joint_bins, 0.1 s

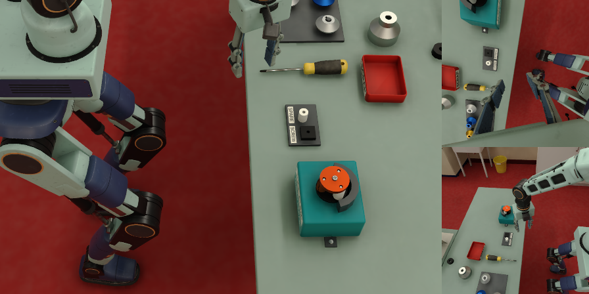R joints -36 19 -52 121 19 50 -142, 408 -63 966, -2 0 -100, -91 -42 2, 60. Torso joints 342. Base. Camera 337 -857 1891, 1 54 -84, 100 0 1

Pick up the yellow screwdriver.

133 137 140 118 132 129 111 111 128 128 128 128
